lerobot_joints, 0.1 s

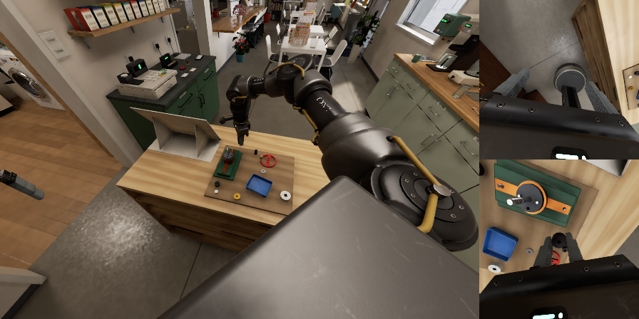R joints 94 33 -124 64 -63 17 -128, 620 -398 138, 0 0 -100, 95 -31 0, 26. L joints 119 36 -113 94 -84 23 144, 548 315 360, 0 0 -100, 0 -100 0, 110. Torso joints 869. Head -35 49. Camera 113 -44 711, 54 -37 -76, -57 -82 0
{"right_j1.pos": 94.4, "right_j2.pos": 32.8, "right_j3.pos": -124.0, "right_j4.pos": 63.5, "right_j5.pos": -62.7, "right_j6.pos": 16.9, "right_j7.pos": -128.2, "right_grip.pos": 24, "left_j1.pos": 119.4, "left_j2.pos": 36.2, "left_j3.pos": -113.4, "left_j4.pos": 93.6, "left_j5.pos": -83.5, "left_j6.pos": 23.0, "left_j7.pos": 143.8, "left_grip.pos": 100, "t1.pos": 869.2, "pan.pos": -34.5, "tilt.pos": 49.5}

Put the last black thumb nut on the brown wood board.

{"right_j1.pos": 91.9, "right_j2.pos": 35.9, "right_j3.pos": -121.8, "right_j4.pos": 65.8, "right_j5.pos": -62.1, "right_j6.pos": 13.5, "right_j7.pos": -120.0, "right_grip.pos": 0, "left_j1.pos": 119.4, "left_j2.pos": 36.2, "left_j3.pos": -113.4, "left_j4.pos": 93.5, "left_j5.pos": -83.5, "left_j6.pos": 23.0, "left_j7.pos": 143.7, "left_grip.pos": 100, "t1.pos": 869.2, "pan.pos": -34.5, "tilt.pos": 49.4}
